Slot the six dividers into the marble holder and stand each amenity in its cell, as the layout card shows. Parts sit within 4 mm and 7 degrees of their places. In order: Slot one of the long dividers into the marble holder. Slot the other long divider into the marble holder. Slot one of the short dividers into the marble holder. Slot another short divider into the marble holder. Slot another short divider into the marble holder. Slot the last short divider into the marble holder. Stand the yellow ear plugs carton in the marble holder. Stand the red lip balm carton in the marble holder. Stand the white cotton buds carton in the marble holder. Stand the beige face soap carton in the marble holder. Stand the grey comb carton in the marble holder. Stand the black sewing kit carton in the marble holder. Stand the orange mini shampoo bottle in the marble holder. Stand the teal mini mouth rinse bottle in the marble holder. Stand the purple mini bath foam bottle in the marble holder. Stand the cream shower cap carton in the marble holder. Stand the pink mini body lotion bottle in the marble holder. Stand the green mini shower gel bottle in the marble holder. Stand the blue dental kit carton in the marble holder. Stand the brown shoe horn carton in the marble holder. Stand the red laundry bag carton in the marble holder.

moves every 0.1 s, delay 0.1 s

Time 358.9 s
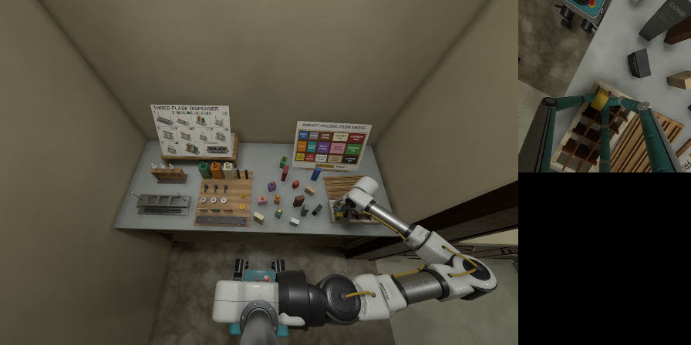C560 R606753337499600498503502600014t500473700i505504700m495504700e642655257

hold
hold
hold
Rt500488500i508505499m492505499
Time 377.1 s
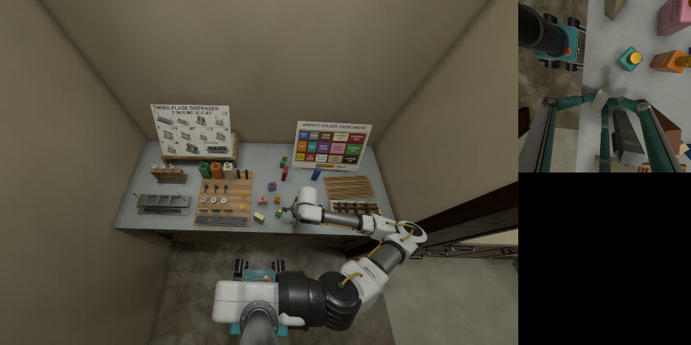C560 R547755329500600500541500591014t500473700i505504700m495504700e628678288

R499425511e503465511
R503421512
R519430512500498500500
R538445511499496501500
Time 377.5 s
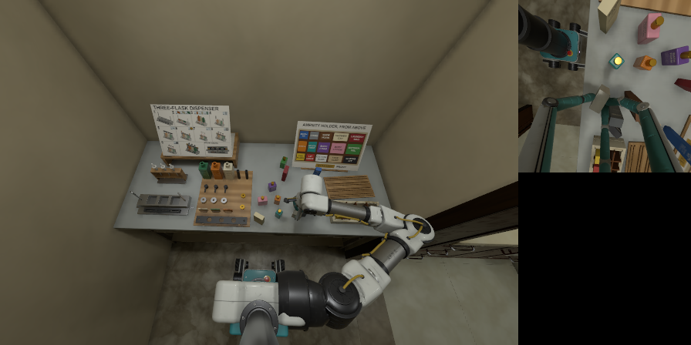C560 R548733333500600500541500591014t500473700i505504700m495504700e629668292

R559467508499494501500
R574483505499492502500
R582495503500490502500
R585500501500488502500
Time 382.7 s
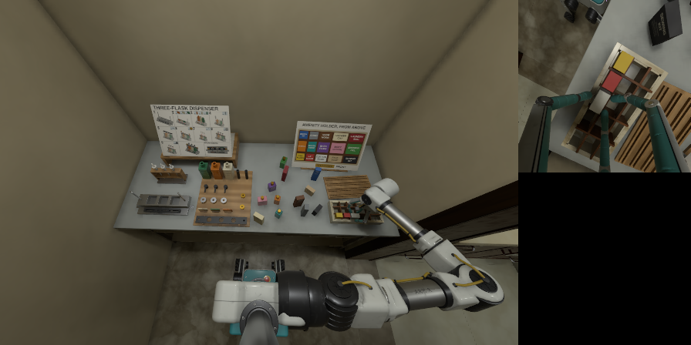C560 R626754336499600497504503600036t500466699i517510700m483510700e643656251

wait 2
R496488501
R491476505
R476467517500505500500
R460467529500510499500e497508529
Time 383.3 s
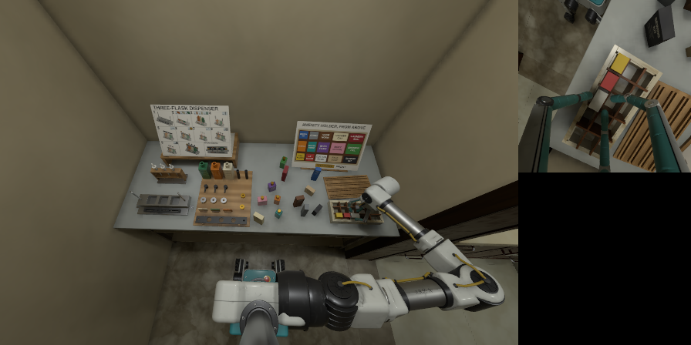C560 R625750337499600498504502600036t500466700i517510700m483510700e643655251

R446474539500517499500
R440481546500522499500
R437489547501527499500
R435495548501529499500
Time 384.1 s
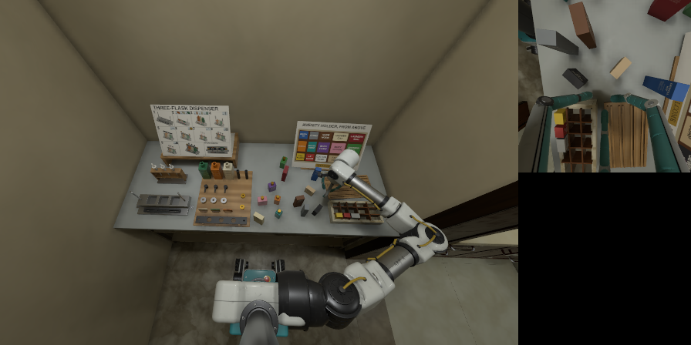C560 R587743366500600498554501584036t500466700i517510700m483510700e633667284

R460525528501513500500
R475525516
R489517506
R496509501
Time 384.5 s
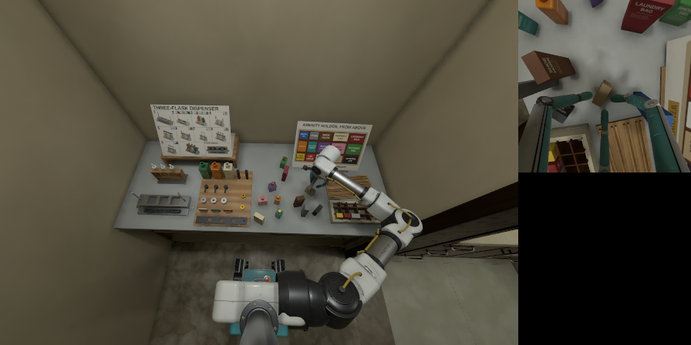C560 R575751375500600499566501575036t500466700i517510700m483510700e624673298

hold
hold
hold
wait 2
R500506499501500499500
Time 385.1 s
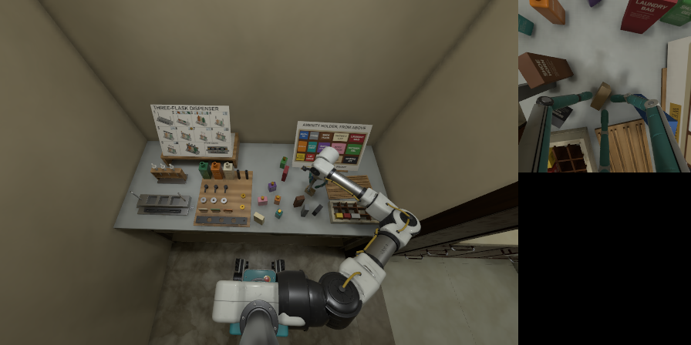C560 R575752376500600499566501575036t500466700i517510700m483510700e623674298

R500513499501501499500
R500516498
R500513499
R499508499
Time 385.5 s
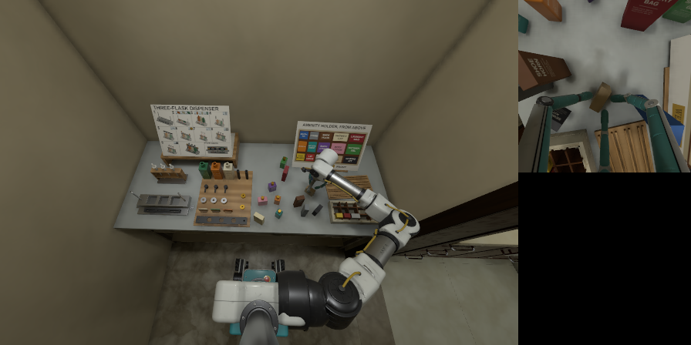C560 R575756376500600500566500575036t500466700i517510700m483510700e623676298

hold
hold
hold
hold
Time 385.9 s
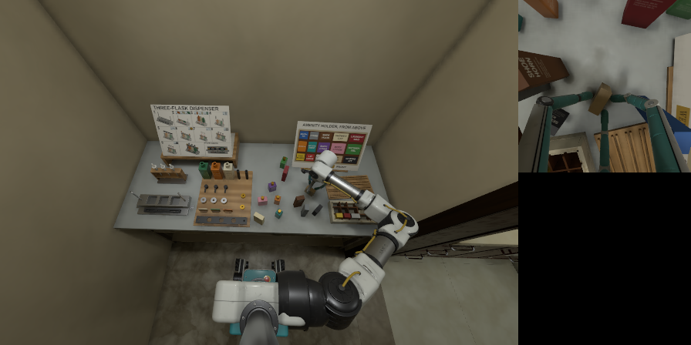C560 R575758376500600500567500575036t500466700i517510700m483510700e623677298

Rt500509500i491494500m509495500
hold
Ri491495500m509494500
Rt500505500i493496499m506496500
Rt500507499i490493497m509493498
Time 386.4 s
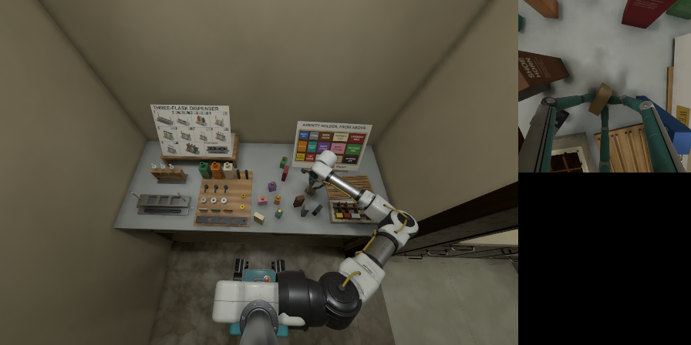C560 R575758376500600500567500575020t500473700i509506701m491506700e623677298

Rt500510498i490491496m510492497
Rt500512496i491490495m510490495
Rt500514496i492489495m509490494
Rt500515495i493489494m507490494
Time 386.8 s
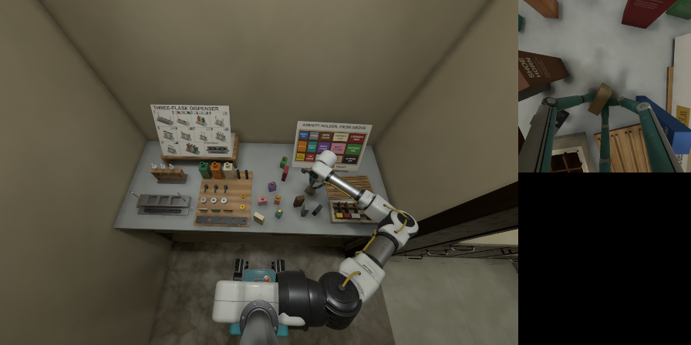C560 R575758376500600500567500575014t500473700i505504700m495504701e623677298

hold
hold
hold
R500486499
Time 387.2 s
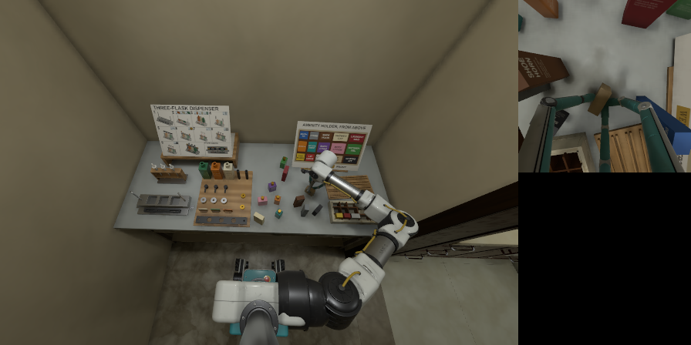C560 R575758376500600500567500575014t500473699i505504699m495504699e623677298

R504473498
R517456494501498500500
R534447489500496500500
R554450484500491501500e527471468
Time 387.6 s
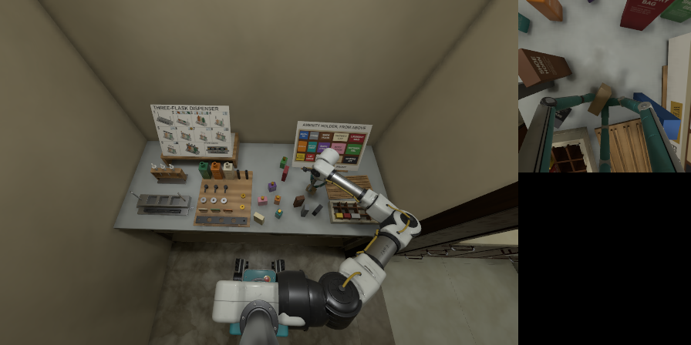C560 R577752375500600500566499575014t500473699i505504699m495504699e624674296

R568460480500487501500e529472459
R578474477499482502500e527476456
R582484476499480502500
R583491475499478502500
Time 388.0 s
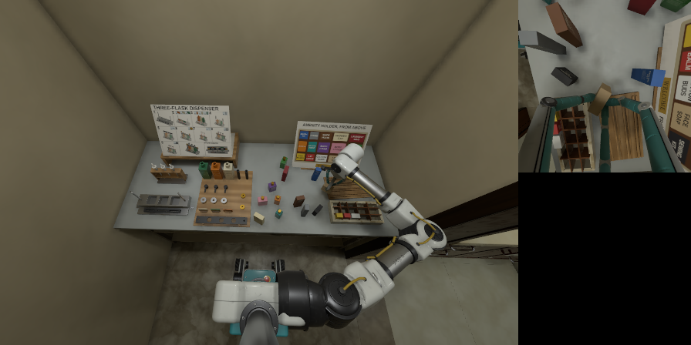C560 R597738370499600501556500583014t500473699i505504699m495504699e634665284

R583496474500478502500
R582498469500477502500
R578498464499478501500
R564497456499479501500
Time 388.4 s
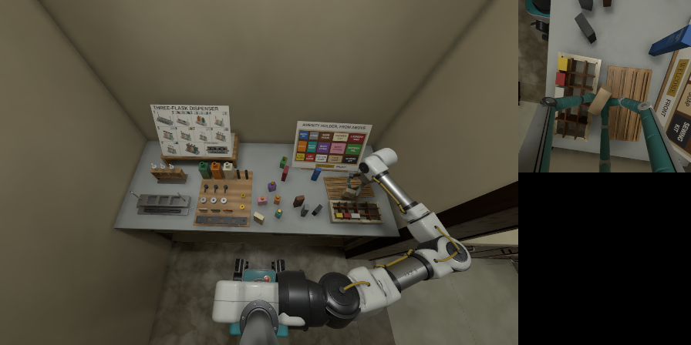C560 R625736362496600499533502594014t500473699i505504699m495504699e639660270

R546499449499482500500
R521504443499484500500
R501510443499487500500
R492516457499491501500
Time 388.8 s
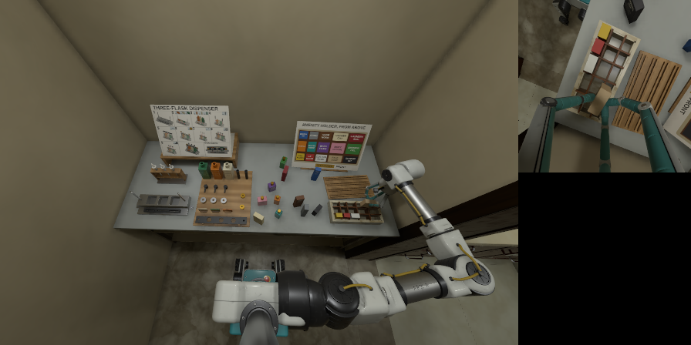C560 R642737346495600498512503599014t500473699i505504699m495504699e642655256

R492518474
R495513489
hold
hold
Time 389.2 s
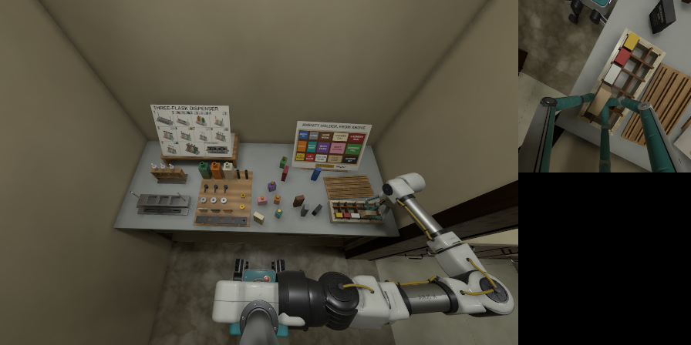C560 R641743336495600497504504600014t500473699i505504699m495504699e643652247

hold
hold
hold
hold
R499501499502500500500
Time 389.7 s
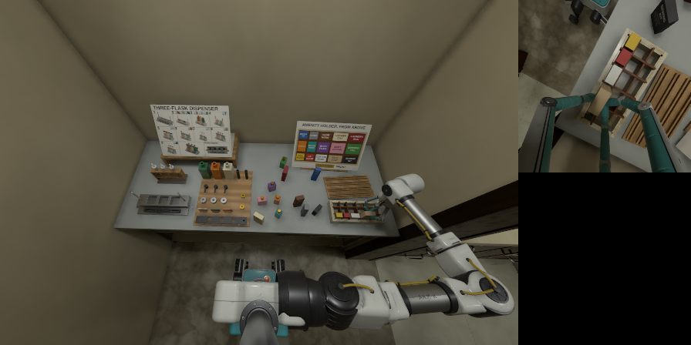C560 R640743335495600496504504600014t500473699i505504699m495504699e643652247

R498503498
R499504498502500501500
R500502499
R501501499
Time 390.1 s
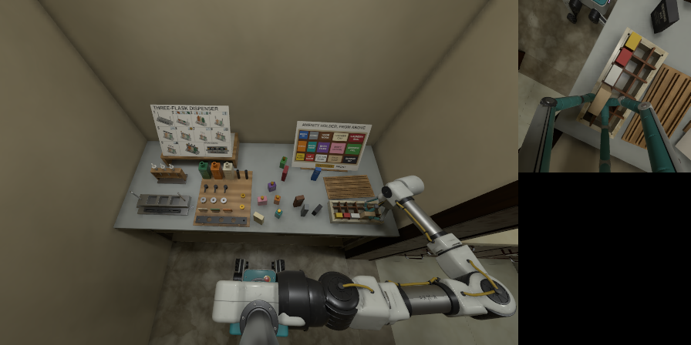C560 R640745335494600498504502600014t500473699i505504699m495504699e643652246

R501501499
R500501500500500499500
R499502501500500498500
R497504502500499497500
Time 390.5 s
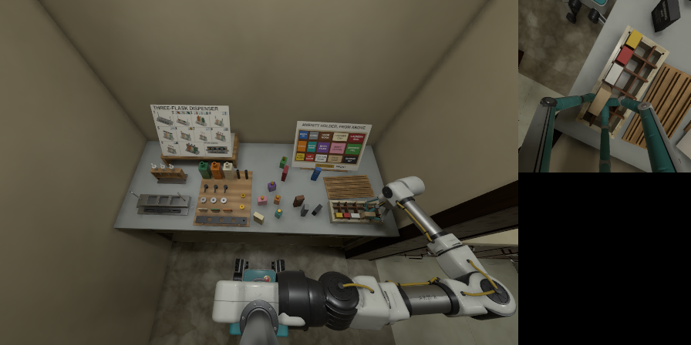C560 R641745335494600498504502600014t500473699i505504699m495504699e643652246

R496505502500500497500
R495506501500500496500
R495507500500500496500
R496511499
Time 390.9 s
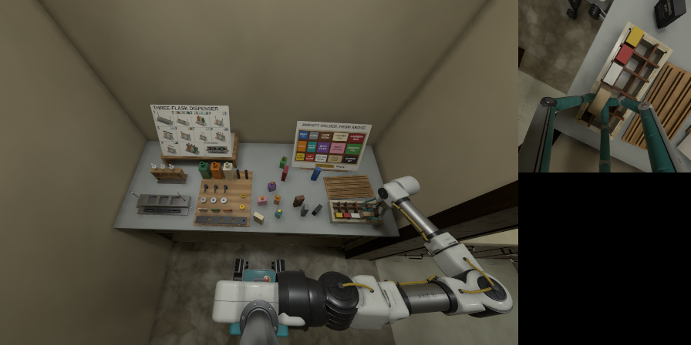C560 R640748336498600498504502600014t500473699i505504699m495504699e643653247

R497515498
R498517498
R499515498
R499509498
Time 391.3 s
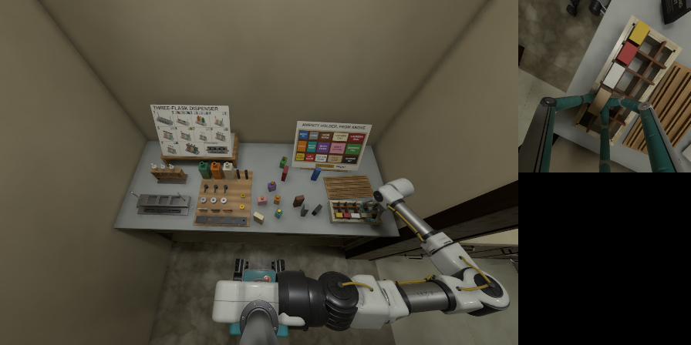C560 R640753336499600498504502600014t500473699i505504699m495504699e643654248

hold
R499500499
hold
hold
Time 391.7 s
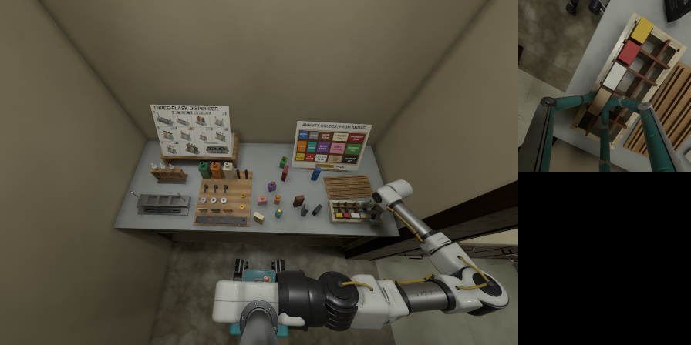C560 R640755336500600498504502600014t500473699i505504699m495504699e643654249

Rt500488500i507504499m493504499
Ri507504498m493504498
Rt500487500i507504498
Rt500498500i509506501m491506501
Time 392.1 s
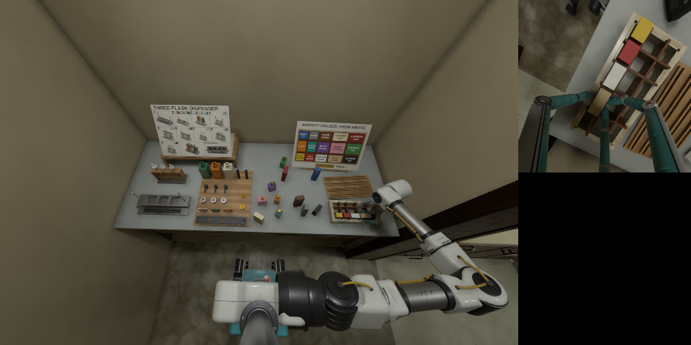C560 R640755336499600498504502600029t500462699i511507697m489507697e643654249

Rt500504500i506504502m494503502
Rt500506500i504502502
Ri500499501m500499501
Ri500499501
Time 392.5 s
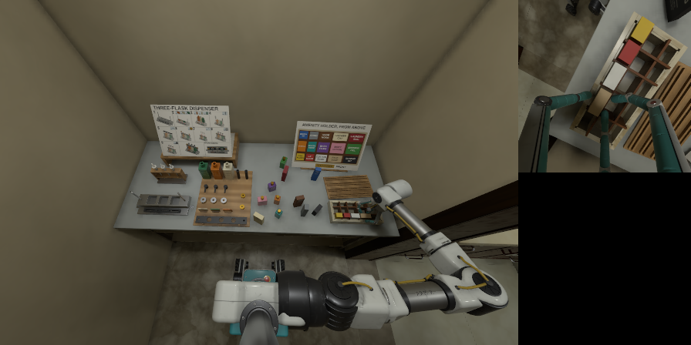C560 R640755336499600498504502600038t500465699i518511698m482511699e643654249

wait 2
R497485499
R493470499
R480453501500496500500
R463444501500490500500
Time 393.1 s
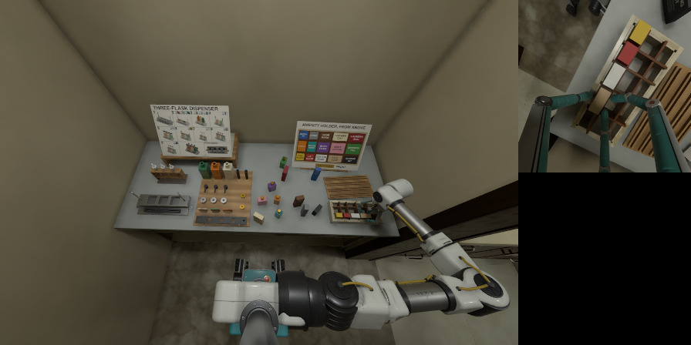C560 R640752336500600498504502600037t500466699i517510699m483510699e643654248

R444448503500479500500
R430457504500467500500
R420472504500456500500
R415482505500449500500
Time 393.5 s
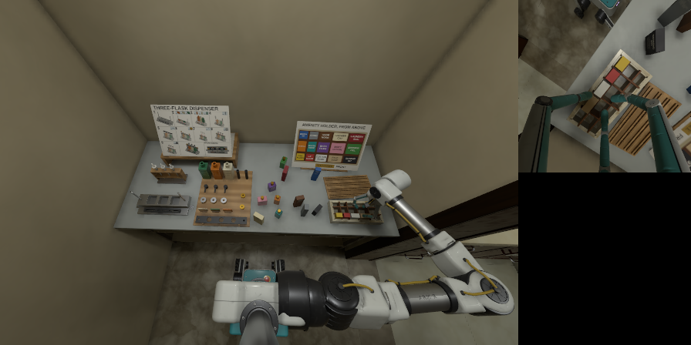C560 R624735337500600499484501599037t500466699i517510699m483510699e643652248

R413491505500446501500e496512537
R412496505500444501500
R412499505500445501500
R412502504501447500500
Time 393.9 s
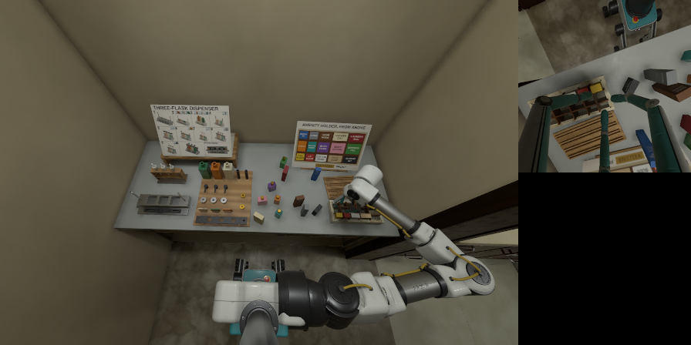C560 R596731339501600499431501572037t500466699i517510699m483510699e642657260

R414506504501453500500
R420510503500460501500
R438514503500473501500
R457516502
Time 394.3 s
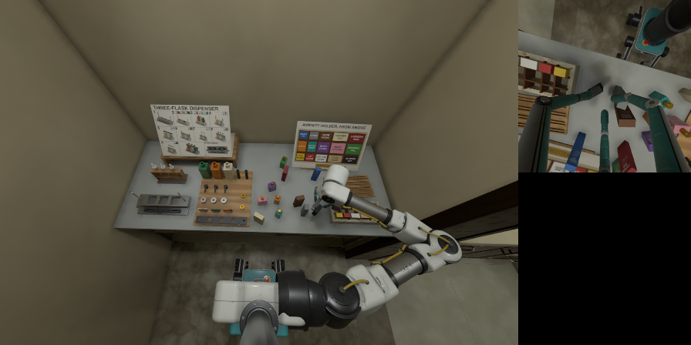C560 R568733341501600500403501523037t500466699i517510699m483510699e636664280

R477513500
hold
hold
hold
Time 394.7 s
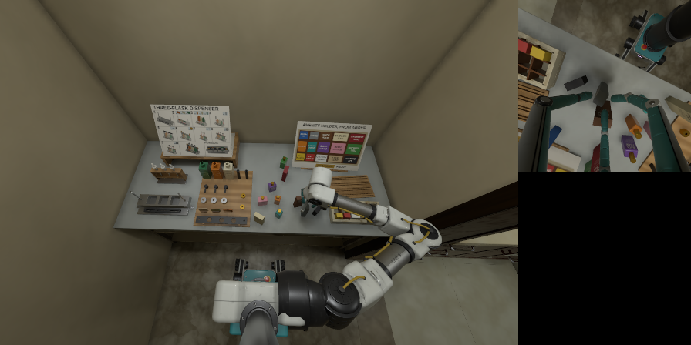C560 R558738341500600500401500511037t500466699i517510699m483510699e632669287

hold
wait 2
R499506499
R499513499
R499516499
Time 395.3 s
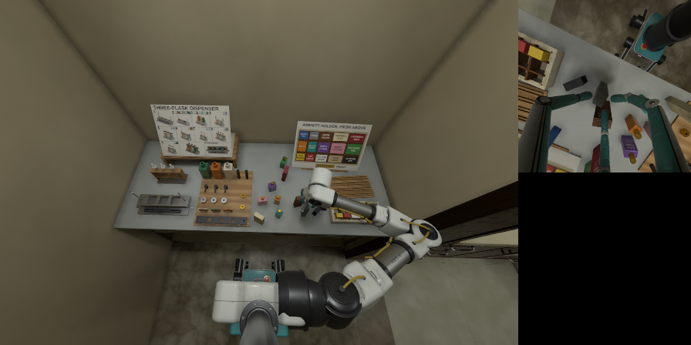C560 R558739341500600500401500511037t500466699i517510699m483510699e632669287

R499514500
hold
hold
R498501499
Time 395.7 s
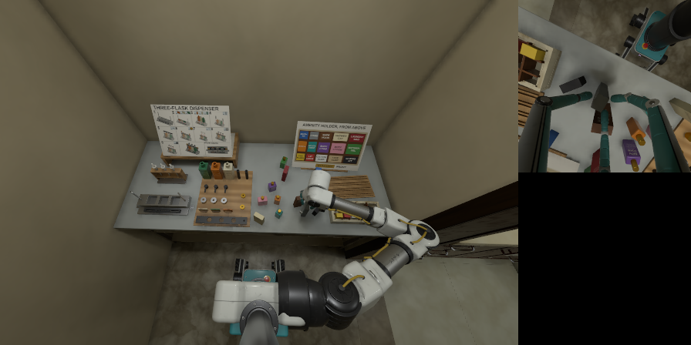C560 R558743341500600500401500511037t500466699i517510699m483510699e631671287

hold
hold
hold
Rt500510500i491495500m508495501
Ri492495501
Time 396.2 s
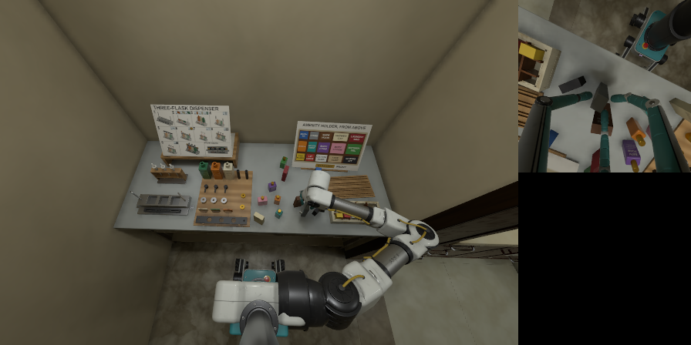C560 R558744341500600500401500511037t500466699i517510699m483510699e631672287

Ri491495500m509495500
Rt500504501i492495500m509495499
Rt500506500i490493498m511492497
Rt500509500i489491498m511491497
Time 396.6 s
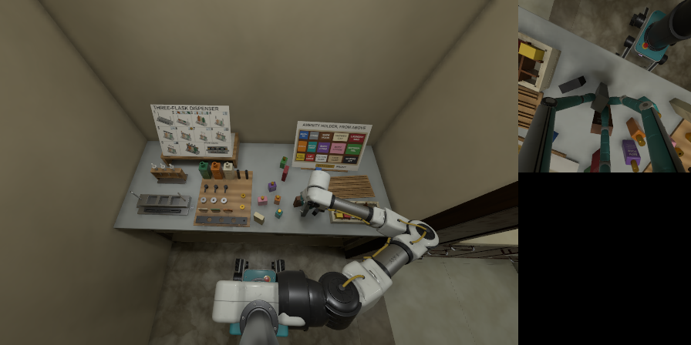C560 R558744341500600500401500511018t500473700i508506700m493506700e631672287

R499499499t500511498i490490496m510490496
Rt500514496i491489494m509489495
Ri495491496m507490495
hold
hold
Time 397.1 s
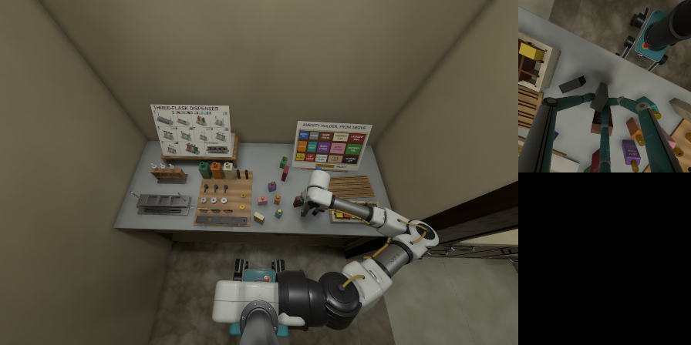C560 R558744341500600500401500511014t500473701i505504701m495503700e631672287

R500487499e503491498
R503474502500501500500
R513458510500508499500
R525450520501518499500
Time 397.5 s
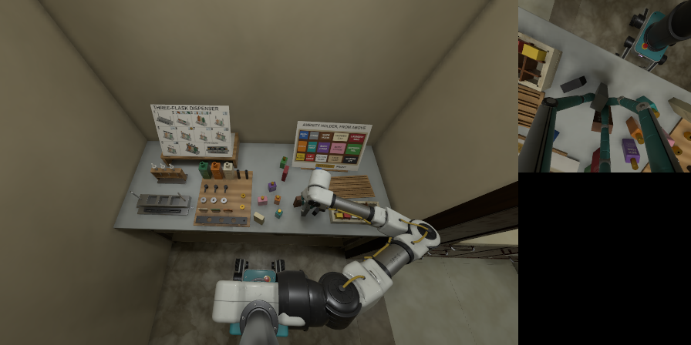C560 R558740341500600500401500512014t500473700i506504701m495504700e631669287

R542457533502533498500
R554470542503546498500
R562484544503556497500
R567492539503561496500
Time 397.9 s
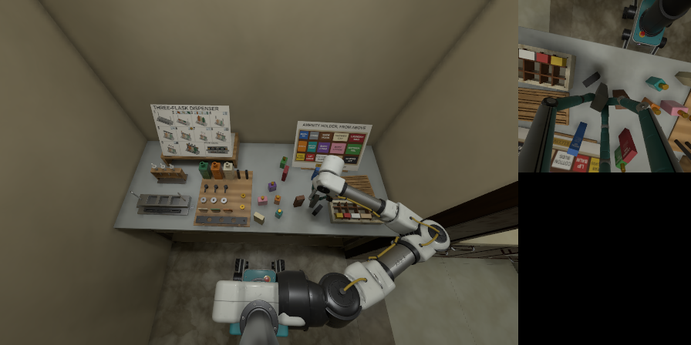C560 R570727351502600502409501542014t500473700i506504701m495504700e633664286

R571497524502562496500e507494486
R575499508502561495500e511493477
R573500491501556495500e514490469
R566502479501548495500
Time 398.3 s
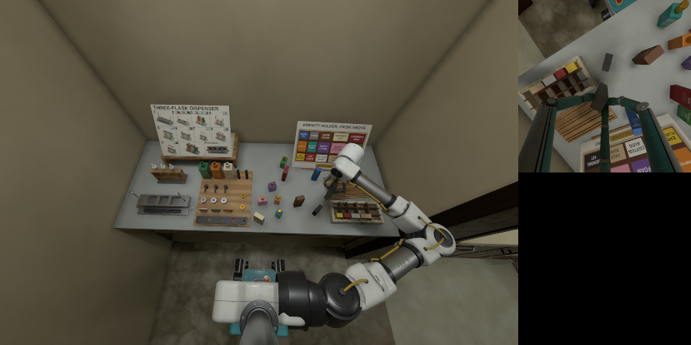C560 R594726361507600501458502591014t500473700i506504701m495504700e635662282

R549505478500533497500
R531507483500519498500
R515506491
R505503496500503499500
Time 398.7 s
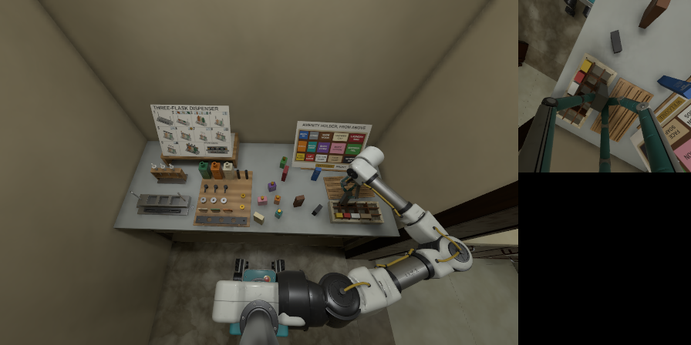C560 R612727355510599497501503600014t500473700i506504701m495504700e639659272

hold
hold
hold
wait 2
R498500499501500500500
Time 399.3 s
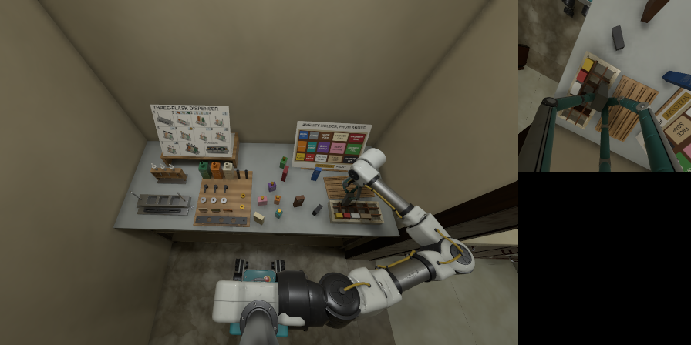C560 R614728354510599497504503600014t500473700i506504701m495504700e639659271

R498501498502500501500
R498502498
R498501498
R498501499
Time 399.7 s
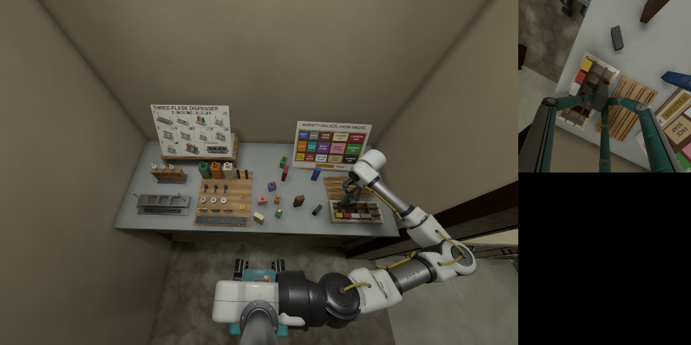C560 R614729354510600498504501600014t500473700i506504701m495504700e639659270

R497501499
R497501499
R496501498
R498502497500500501500
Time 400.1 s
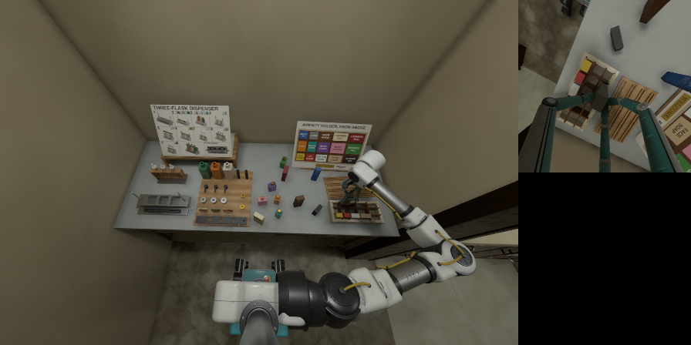C560 R613730354509600498504501600014t500473700i506504701m495504700e639659270

R500503497500500502500
R504503496500500504500
R507504496501500505500
R508505497501500506500
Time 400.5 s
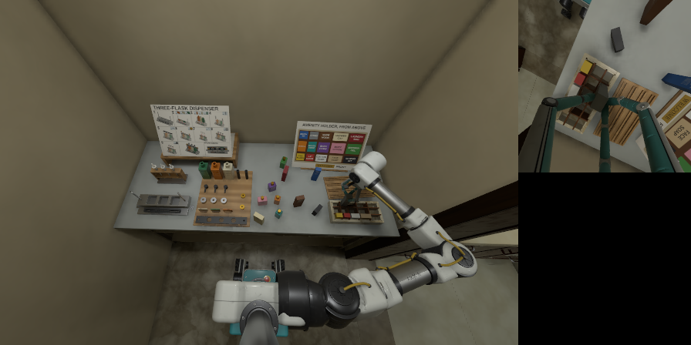C560 R614731354507600498504502600014t500473700i506504701m495504700e640659269

R507508498501500506500
R504512500500500505500
R503516500
R500517500
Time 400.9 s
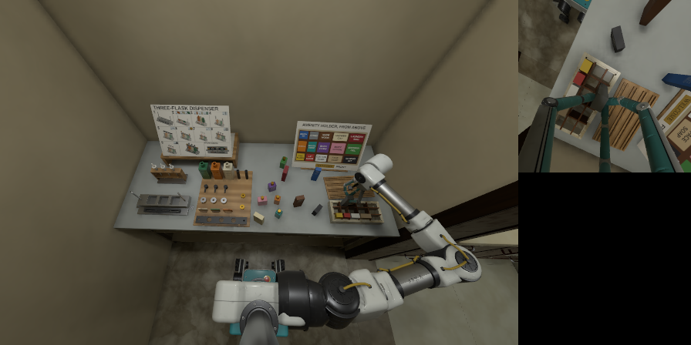C560 R616735354500600499504501600014t500473700i506504701m495504700e641659266

R499515500
R499509499
R499504499
hold
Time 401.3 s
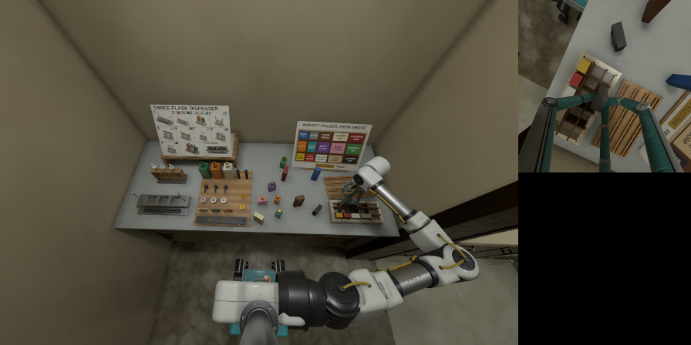C560 R616740354500600499504501600014t500473700i506504701m495504700e640660266

hold
Rt500488500i508505500m493504499
Ri507504498m493504498
Rt500488499m493504498
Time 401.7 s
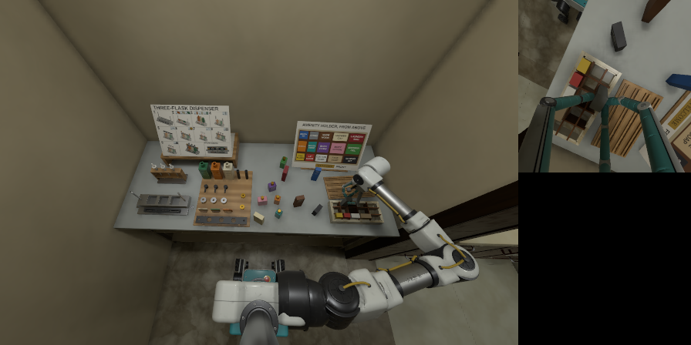C560 R616740354500600499504501600022t500467700i509505700m493505699e640660266

Rt500497500i508505500m490506501
Rt500504500i506503501m493504502
Rt500506500i503502501m496502502
hold
